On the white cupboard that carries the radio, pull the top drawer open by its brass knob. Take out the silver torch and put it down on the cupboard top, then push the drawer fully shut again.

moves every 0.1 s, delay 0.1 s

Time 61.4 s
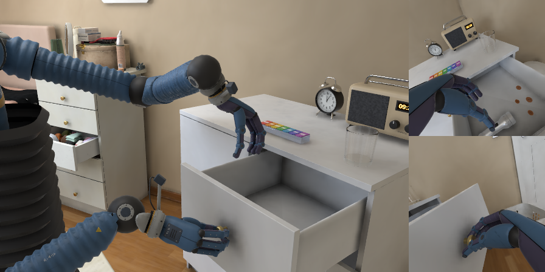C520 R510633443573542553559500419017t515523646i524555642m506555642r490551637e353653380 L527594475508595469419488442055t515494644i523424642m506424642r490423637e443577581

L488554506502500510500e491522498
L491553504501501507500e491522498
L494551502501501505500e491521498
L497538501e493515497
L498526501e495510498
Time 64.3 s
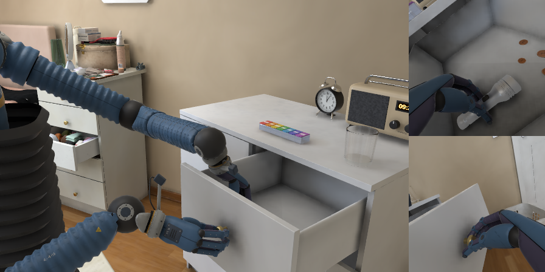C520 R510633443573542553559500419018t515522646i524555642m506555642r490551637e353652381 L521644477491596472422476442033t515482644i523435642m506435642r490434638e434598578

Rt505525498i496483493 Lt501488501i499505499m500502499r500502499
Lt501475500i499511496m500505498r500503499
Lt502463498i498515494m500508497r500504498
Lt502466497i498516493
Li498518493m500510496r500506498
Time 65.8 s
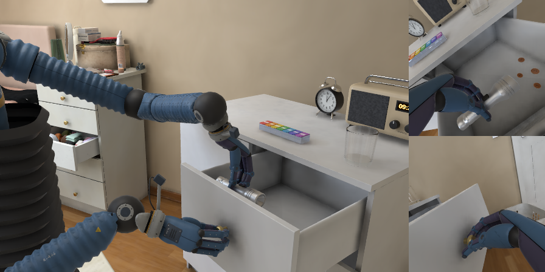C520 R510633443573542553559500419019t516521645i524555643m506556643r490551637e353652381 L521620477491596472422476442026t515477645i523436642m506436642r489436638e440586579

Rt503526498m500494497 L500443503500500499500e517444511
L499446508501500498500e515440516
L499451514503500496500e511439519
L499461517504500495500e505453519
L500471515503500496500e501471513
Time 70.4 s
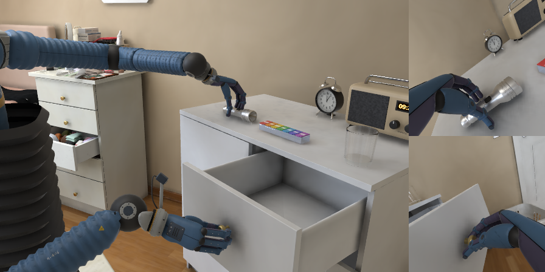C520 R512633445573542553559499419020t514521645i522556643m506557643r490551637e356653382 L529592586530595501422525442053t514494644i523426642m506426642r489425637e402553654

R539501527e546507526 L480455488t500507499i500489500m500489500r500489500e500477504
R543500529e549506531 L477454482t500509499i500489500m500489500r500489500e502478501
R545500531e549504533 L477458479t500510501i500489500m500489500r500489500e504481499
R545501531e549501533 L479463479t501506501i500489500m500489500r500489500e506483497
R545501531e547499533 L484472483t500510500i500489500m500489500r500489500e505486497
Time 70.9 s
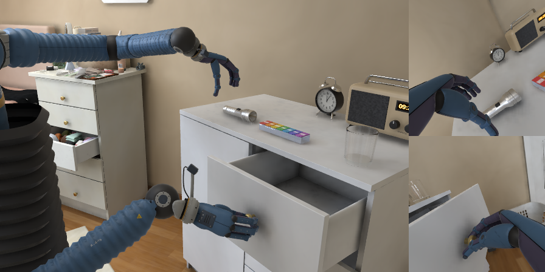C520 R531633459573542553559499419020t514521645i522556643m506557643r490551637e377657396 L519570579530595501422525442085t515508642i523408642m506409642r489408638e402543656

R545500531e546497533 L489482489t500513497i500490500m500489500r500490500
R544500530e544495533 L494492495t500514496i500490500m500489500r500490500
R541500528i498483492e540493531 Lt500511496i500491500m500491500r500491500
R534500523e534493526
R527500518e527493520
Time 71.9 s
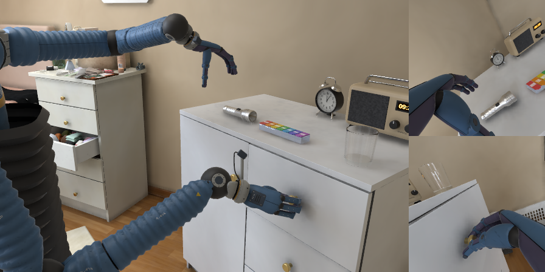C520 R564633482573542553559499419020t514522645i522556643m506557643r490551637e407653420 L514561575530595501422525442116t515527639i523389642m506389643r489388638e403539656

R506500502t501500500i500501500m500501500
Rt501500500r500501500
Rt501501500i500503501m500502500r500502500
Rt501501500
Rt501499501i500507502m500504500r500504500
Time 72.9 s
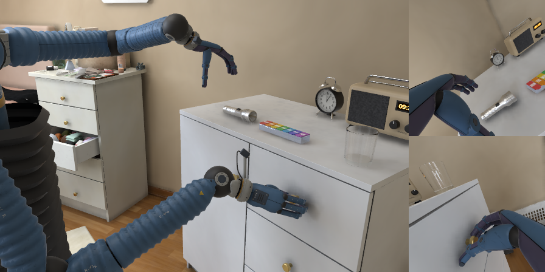C520 R565633483573542553559500419049t516505644i521567640m506572642r490570638e409653421 L514561575530595501422525442116t515527639i523389642m506389643r489388638e403539656

Ri503532499m500511500r500513500
Rt499492499i503530499m500511500r500514500
Rt499495502i503527498m500511500r500513500
R499501499t499492500i503521498m500511500r500512500
R493501494t500493500i503515498m500511500r500511500
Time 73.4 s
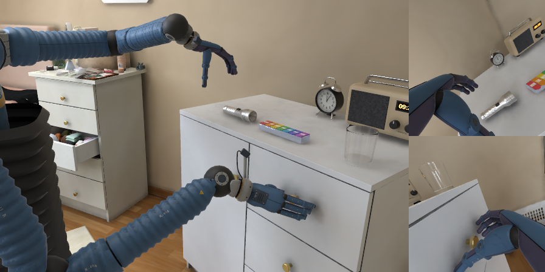C520 R565633483574542553558500419095t515489643i523609638m506590642r490590638e409653422 L514561575530595501422525442116t515527639i523389642m506389643r489388638e403539656

R484500487t500486497i500502502m500510500r500511500
R474496481t500489497i498492504m500510500r500511500e482504479
R468491477t500490497i498491505m500511500r500511500e478504474
R464487473i499496503m500510500r500509500e476504471
R463485473m500506500e476503471
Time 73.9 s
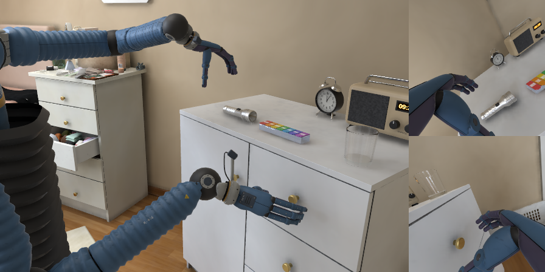C520 R554630475573542553559500419116t515473639i523610642m506607642r490608638e401654414 L514561574530595501422525442116t515527639i523389642m506389643r489388638e403539656

R464485474e477502473
R470486478e481500478
R479490484e487499484
R488494491e494499491
R494498496
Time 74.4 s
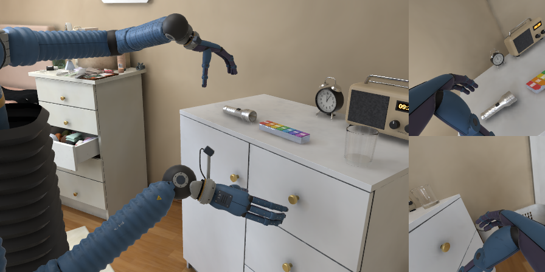C520 R539623464573542553559500419116t515472638i523611642m506611642r489611638e389656401 L514561574530595501422525442116t515527639i523389642m506389643r489388638e403539656

hold
hold
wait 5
R500500501
hold
hold
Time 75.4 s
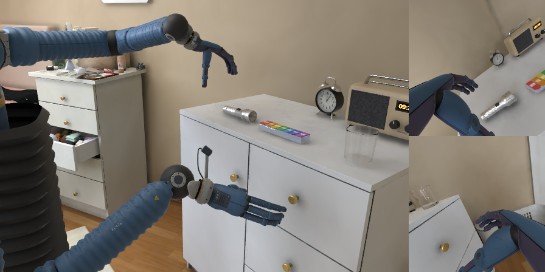C520 R538623463573542553559500419116t515472638i523611642m506611642r489611638e388655400 L514561574530595501422525442116t515527639i523389642m506389643r489388638e403539655

hold
hold
hold
hold
hold
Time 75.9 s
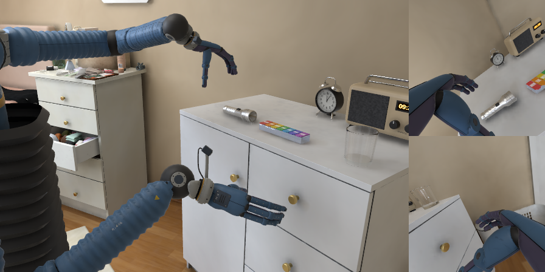C520 R538623463573542553559500419116t515472638i523611642m506611642r489611638e388656400 L514561574530595501422525442116t515527639i523389642m506389643r489388638e403539656

hold
hold
hold
hold
hold
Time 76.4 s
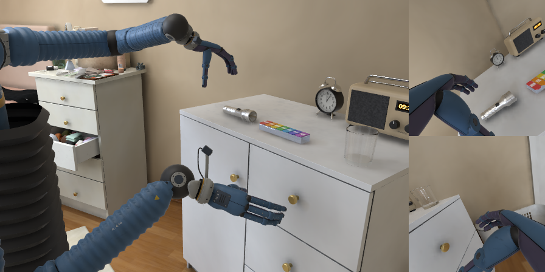C520 R538623463573542553559500419116t515472638i523611642m506611642r489611638e388656400 L514561574530595501422525442116t515527639i523389642m506389643r489388638e403539656

done
